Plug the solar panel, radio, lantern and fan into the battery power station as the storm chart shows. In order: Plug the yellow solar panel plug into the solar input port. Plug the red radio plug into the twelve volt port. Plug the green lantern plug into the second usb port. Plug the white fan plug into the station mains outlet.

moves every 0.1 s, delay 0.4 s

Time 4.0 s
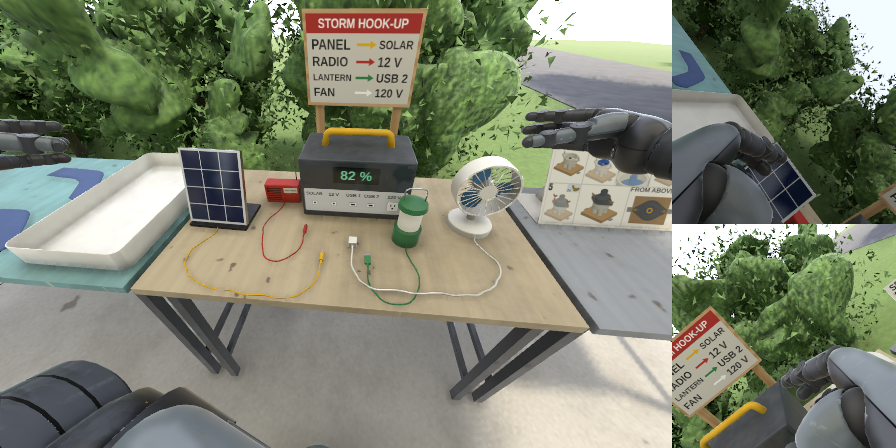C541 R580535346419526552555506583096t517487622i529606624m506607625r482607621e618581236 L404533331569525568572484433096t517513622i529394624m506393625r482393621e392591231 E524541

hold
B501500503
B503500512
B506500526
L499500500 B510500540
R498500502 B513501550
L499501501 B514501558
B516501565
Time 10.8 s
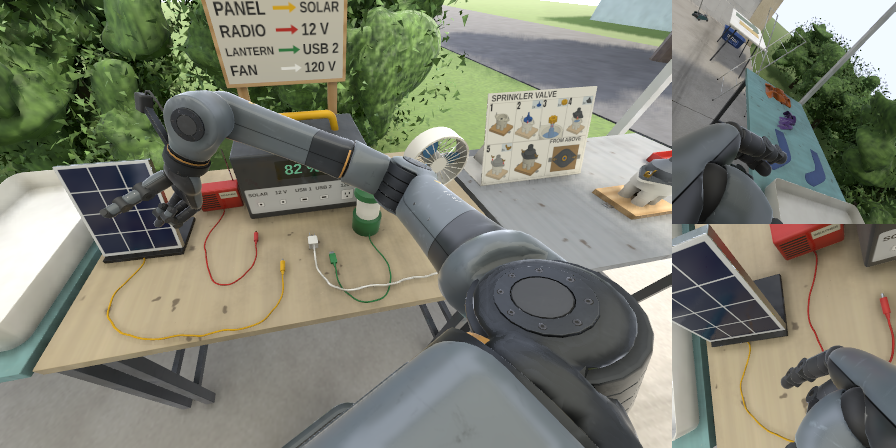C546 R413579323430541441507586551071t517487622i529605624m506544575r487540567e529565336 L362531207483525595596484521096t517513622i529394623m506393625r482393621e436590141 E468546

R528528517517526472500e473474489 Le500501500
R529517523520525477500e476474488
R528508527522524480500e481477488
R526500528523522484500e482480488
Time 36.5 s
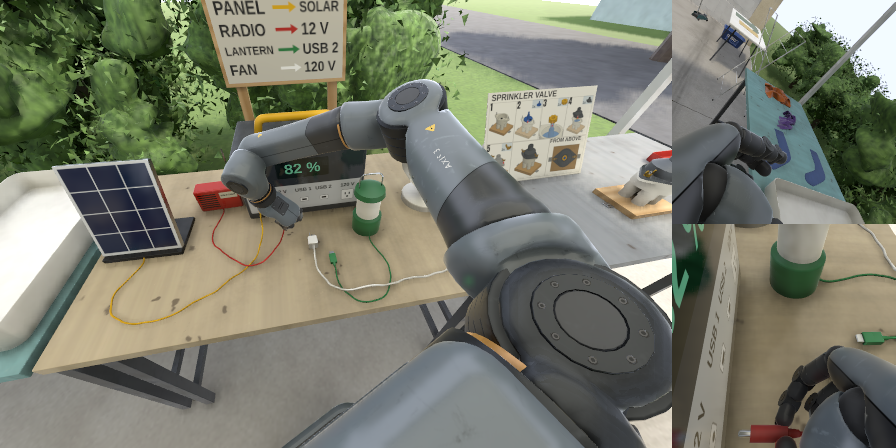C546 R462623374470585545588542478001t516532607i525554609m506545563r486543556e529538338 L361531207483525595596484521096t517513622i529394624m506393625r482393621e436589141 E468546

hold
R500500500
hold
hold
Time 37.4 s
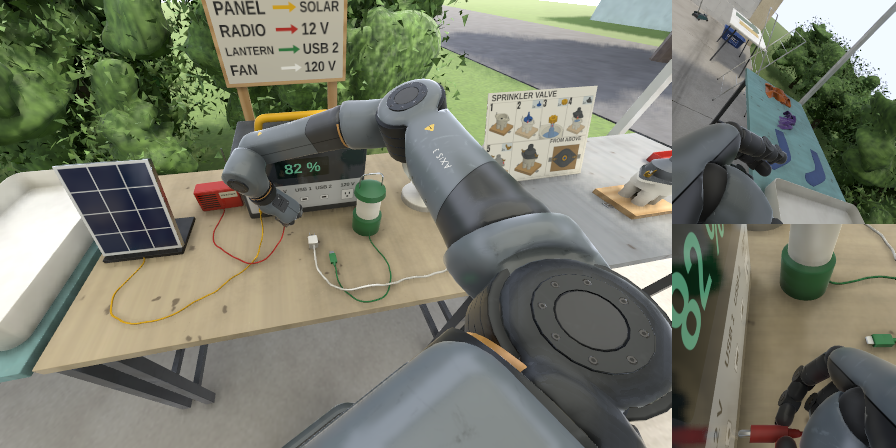C546 R462622376469583546588543481001t516532607i525554609m506545563r486543556e528538337 L361531207483525595596484521096t517513622i529394623m506393625r482393621e436589141 E468546

R500500503
R500500503t503509496i499492495
Rt503510495i499490494
Rt504512495i499489493
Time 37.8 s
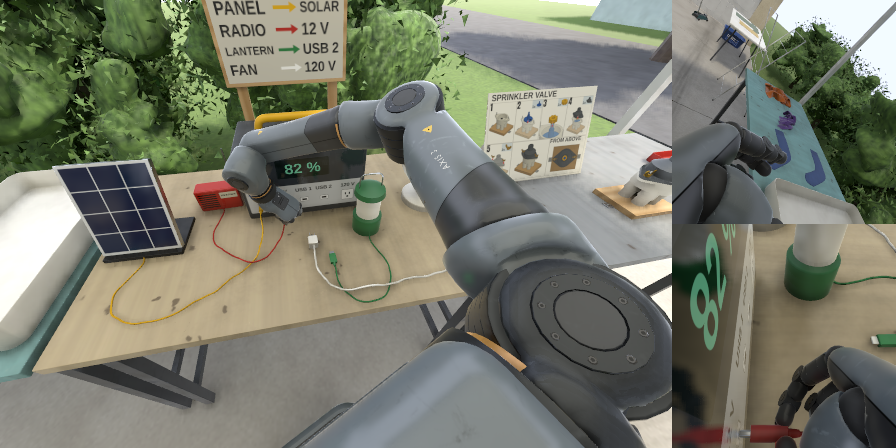C546 R461622378470584546588543481001t516532607i525554609m506545563r486543556e528539337 L361531207483525595596484521096t517513622i529394623m506393625r482393621e436589141 E468546

Rt504514494i499487492
Rt505516492i499485490
R499499502t505517492i499485489
R499498503
R498497504t505518491i499483489
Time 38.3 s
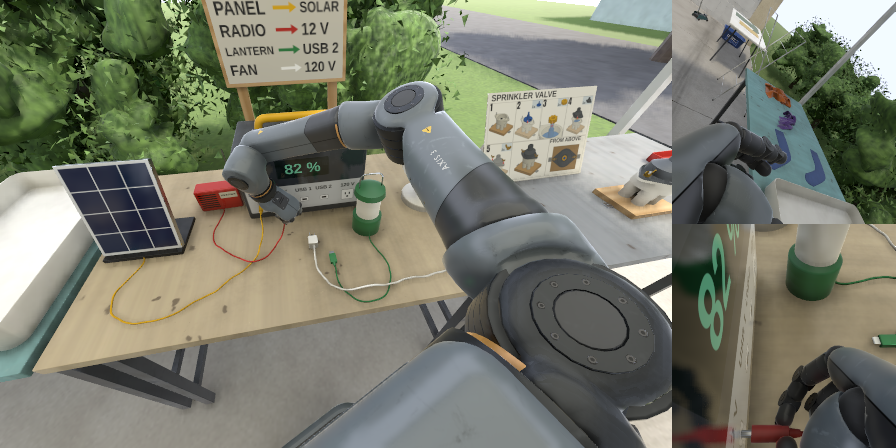C546 R461622379470584546588543481000t515533607i525554609m506545563r486543556e528539338 L361531207483525595596484521096t517513622i529394623m506393625r482393621e436589141 E468546

R498496504
R498496505
R497497506
R497498506
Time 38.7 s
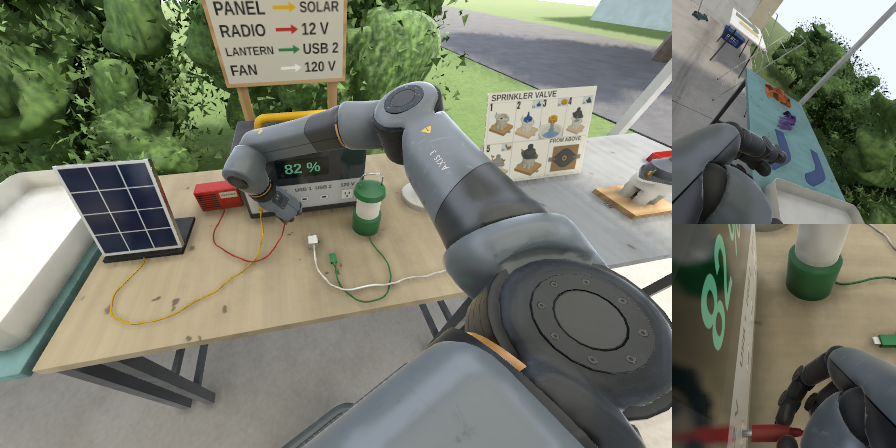C546 R461622379470584546588543481000t515533607i525554609m506545563r486543556e527539338 L361531207483525595596484521096t517513622i529394623m506393625r482393621e436589141 E468546

R497499507
R497499508
R497499508
R496499509
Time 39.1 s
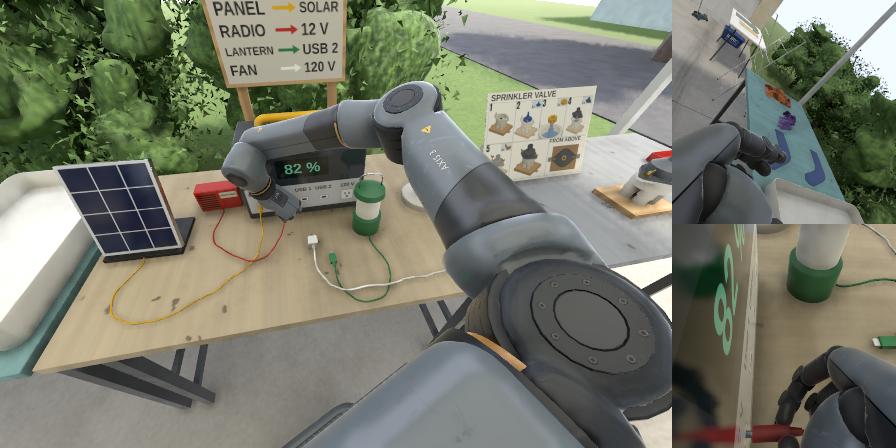C546 R461621380470584546588542480000t514534607i525554609m506545563r486543556e527539338 L361531207483525595596484521096t517513622i529394623m506393625r482393621e436589142 E468546

R496499509
hold
hold
hold
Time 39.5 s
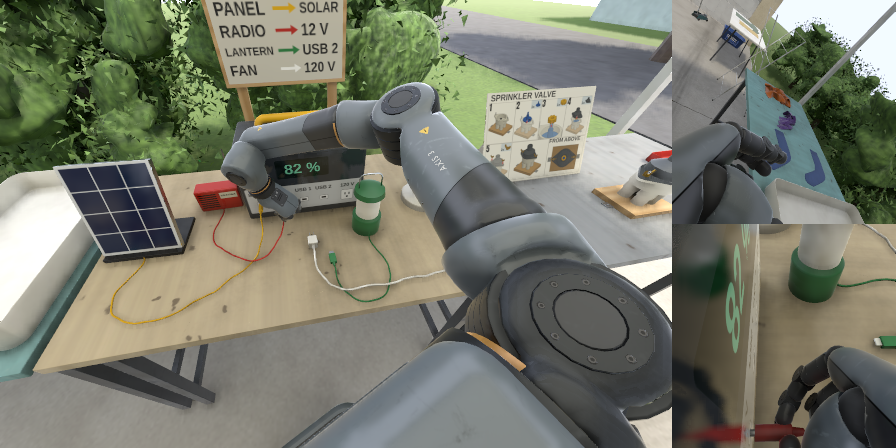C546 R461621381470584545588542480000t513535607i525554610m506545563r486543556e526539338 L361531207483525595596484521096t517513622i529394623m506393625r482393621e436589142 E468546

R499499503
R500499501
R501500499
R501500497
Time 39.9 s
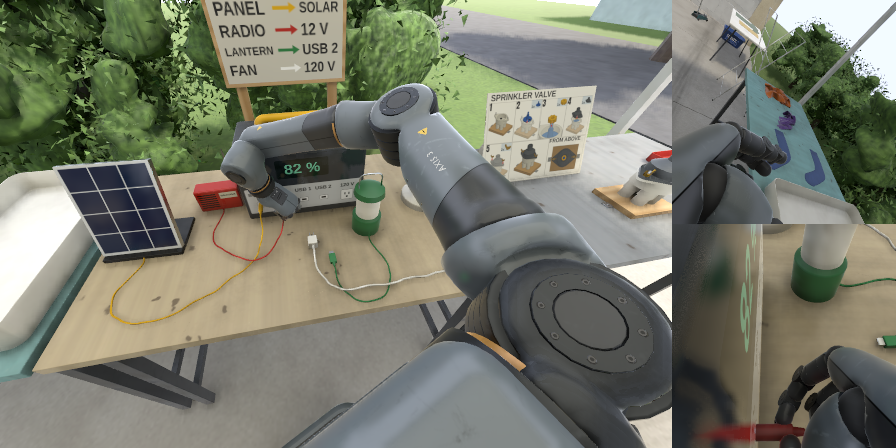C546 R460621382470584546588542480000t513535607i525555610m506545563r486543556e526540338 L361531207483525595596484521096t517513622i529394623m506393625r482393621e436589142 E468546

R501500497
Rt506516492i499483489
Rt506518491i498482487
hold
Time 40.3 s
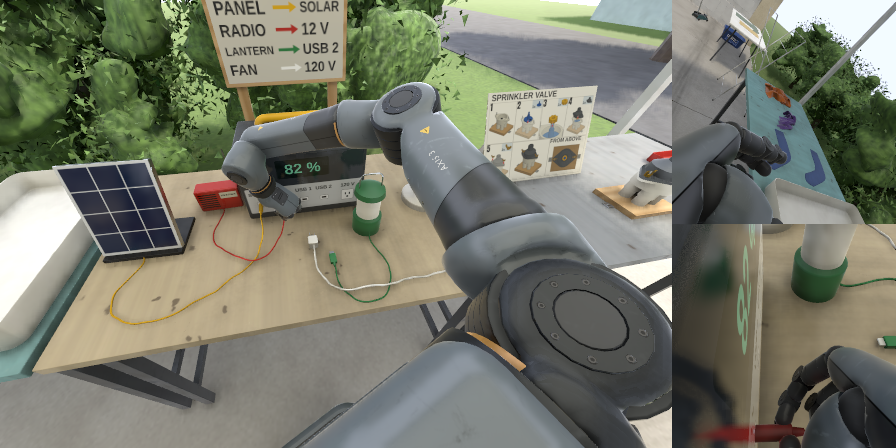C546 R461621381470583546588543481000t513535607i525554610m506545563r486543556e527539337 L361531207483525595596484521096t517513622i529394623m506393625r482393621e436589141 E468546

hold
Rt505512494i499488491m500499503r500499502
Rt504502499i500500497m500498507r500499505
Rt504495500i501509499m500500507r500497508
Rt504494500i501511499m500499508r500499506
Rt503494500i501510500m500500506r500499505
